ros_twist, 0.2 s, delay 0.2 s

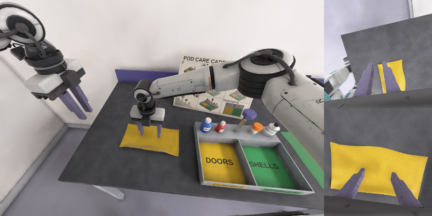R 459 21 37, 0 0 -100, -24 -97 0, 72. L 449 240 224, 1 0 -100, 97 -25 1, 24. Base. Head -5 46. Camera 150 -7 533, 69 -6 -72, -9 -100 0

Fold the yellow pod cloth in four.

right_twist: {linear: {x: -0.001, y: 0.001, z: -0.035}, angular: {x: 0.00, y: 0.00, z: 0.00}}
right_gripper: {position: 0.072}
left_twist: {linear: {x: 0.000, y: 0.000, z: 0.000}, angular: {x: 0.00, y: 0.00, z: 0.00}}
left_gripper: {position: 0.024}
cmd_vel: {linear: {x: 0.000, y: 0.000}, angular: {z: 0.00}}
head: {pan: 0.00, tilt: 0.00}
